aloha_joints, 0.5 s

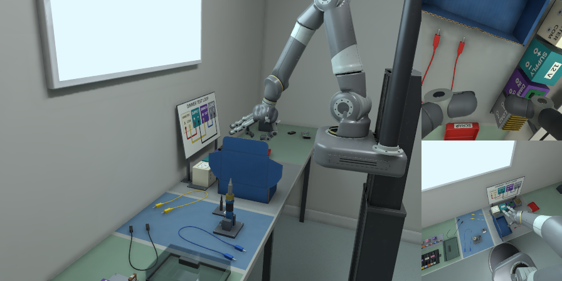R joints 23 11 -4 141 -2 9 -44, 433 -197 1034, 29 -16 -94, 93 26 24, 28, tips 0 -28 158, 30 121 161, 0 23 160, -30 121 161. Torso joints 869. Base. Camera 135 1336 1506, 31 -90 -30, -94 -33 2
[0.403, 0.196, -0.076, 2.468, -0.031, 0.162, -0.773, 0.18, 0.000, -0.028, 0.158, 0.030, 0.121, 0.161, 0.000, 0.023, 0.160, -0.030, 0.121, 0.161, 0.869, 0.000, 0.000, 0.000]

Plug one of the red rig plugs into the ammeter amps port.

[0.289, 0.279, -0.185, 2.489, -0.248, 0.043, -0.859, 0.18, 0.000, -0.026, 0.158, 0.030, 0.125, 0.157, 0.000, 0.024, 0.160, -0.030, 0.125, 0.157, 0.869, 0.000, 0.000, 0.000]
